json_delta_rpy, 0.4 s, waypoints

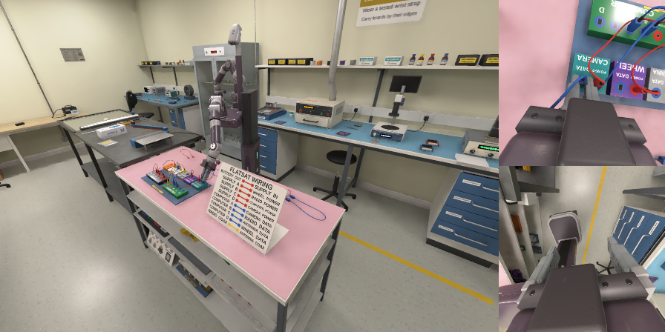R 308 -273 312, 0 0 -100, 0 -100 0, 94. L -96 772 62, 22 53 -82, 93 -38 1, 14. Base. Camera -807 1750 773, 32 -82 -47, -94 -35 -3

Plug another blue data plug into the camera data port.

{"right": {"position": {"x": 0.4, "y": -0.2, "z": 0.7}}, "left": {"position": {"x": 0.0, "y": 0.0, "z": -6.0}, "rotation": {"roll": -0.2, "pitch": 0.1, "yaw": 0.0}, "grip": 0.00}, "base": {"forward": 0.2, "left": -0.1, "turn_left": 0.0}}
